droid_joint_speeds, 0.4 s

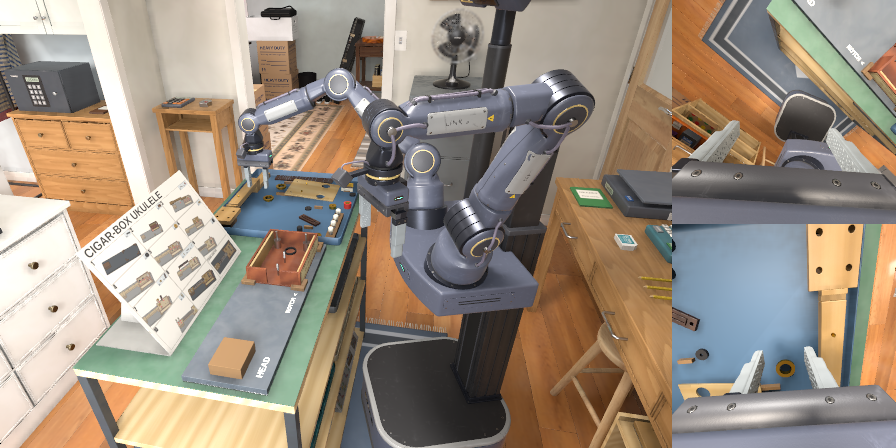R joints 13 45 -4 62 -17 69 -81, 569 -373 955, 0 0 -100, 94 -34 0, 50. L joints 7 -10 6 102 -19 87 16, 302 327 1151, 0 0 -100, 30 -96 0, 110. Torso joints 521. Base. Camera 480 1031 1606, -11 -85 -51, -99 14 -2

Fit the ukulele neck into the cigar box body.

[0.38, 0.61, 0.04, -1.26, 0.08, 0.54, -0.50, 0.51, 0.00, 0.00, 0.00, 0.00, 0.00, 0.00, 0.00, 0.00, 0.000, 0.000, 0.000, 0.000]
